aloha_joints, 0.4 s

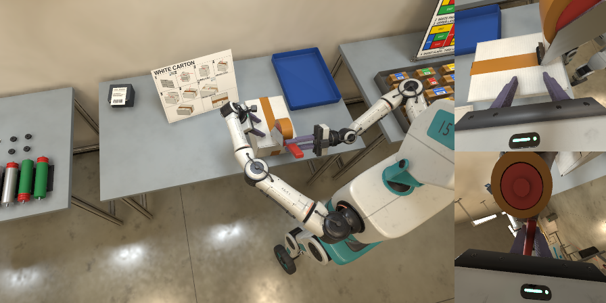R joints 94 29 -116 125 -47 -33 78, 398 146 279, 33 95 -1, -57 19 -80, 22. L joints 86 25 -91 39 -52 88 -95, 586 147 141, -18 -60 -78, -96 29 0, 69. Torso joints 401. Base. Camera 100 617 1264, 36 -21 -91, -48 -88 1
[1.503, 0.439, -1.589, 0.683, -0.899, 1.540, -1.659, 0.54, 1.647, 0.503, -2.024, 2.177, -0.814, -0.575, 1.366, 0.17, 0.401, 0.000, 0.000, 0.000]

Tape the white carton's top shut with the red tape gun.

[1.487, 0.439, -1.596, 0.688, -0.910, 1.523, -1.664, 0.54, 1.646, 0.368, -2.134, 2.263, -0.766, -0.800, 1.166, 0.00, 0.402, 0.000, 0.000, 0.000]
